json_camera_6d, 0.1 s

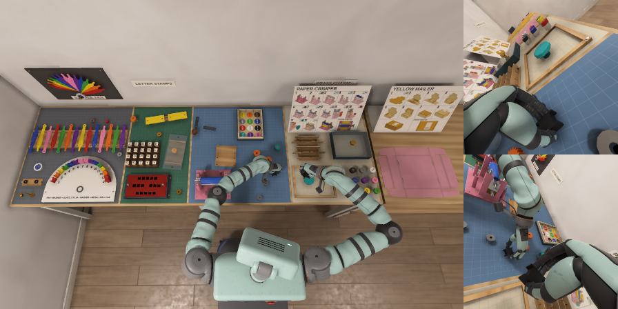R 367 96 1276, 0 37 93, -65 -71 28, 18, tips 14 23 104, 20 54 105, 6 53 104. L 245 103 1471, 0 37 93, -96 24 -10, 21, tips 13 -20 105, 21 -53 106, 5 -54 106. Base. Camera 1420, 0 -37 -93
{"right": {"position": [0.367, 0.096, 1.276], "rotation": [-0.762, 0.600, -0.243, -0.647, -0.709, 0.281], "gripper": 0.018, "thumb": [0.014, 0.023, 0.104], "index": [0.020, 0.054, 0.105], "middle": [0.006, 0.053, 0.104]}, "left": {"position": [0.245, 0.103, 1.471], "rotation": [0.264, 0.897, -0.355, -0.965, 0.245, -0.098], "gripper": 0.021, "thumb": [0.013, -0.020, 0.105], "index": [0.021, -0.053, 0.106], "middle": [0.005, -0.054, 0.106]}, "base": [0.000, 0.000, 0.000]}

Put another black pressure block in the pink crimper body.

{"right": {"position": [0.367, 0.096, 1.276], "rotation": [-0.762, 0.600, -0.242, -0.647, -0.709, 0.281], "gripper": 0.003, "thumb": [0.015, 0.038, 0.100], "index": [0.019, 0.046, 0.103], "middle": [0.005, 0.046, 0.101]}, "left": {"position": [0.245, 0.103, 1.471], "rotation": [0.263, 0.897, -0.355, -0.965, 0.244, -0.098], "gripper": 0.005, "thumb": [0.014, -0.033, 0.102], "index": [0.019, -0.048, 0.104], "middle": [0.005, -0.050, 0.104]}, "base": [0.000, 0.000, 0.000]}
